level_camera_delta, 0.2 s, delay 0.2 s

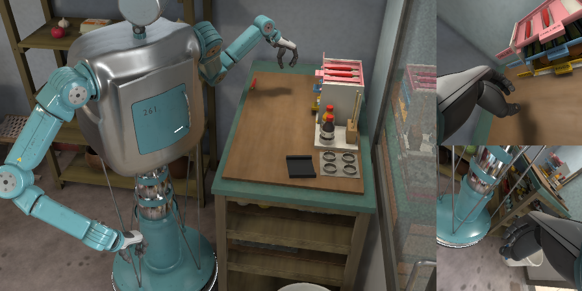R -301 1138 954, 1 100 0, 70 0 71, 19, tips 15 30 124, 24 64 125, 6 64 126. L 273 875 1770, 3 100 1, -91 3 -40, 30, tips 15 -24 124, 24 -69 125, 7 -70 125. Base. Camera 1836, -2 59 81, 100 3 0

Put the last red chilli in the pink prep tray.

R500500500500500500501t500500500i500500500m500500500 L429542564499538502501t500500500i500500500m500500500
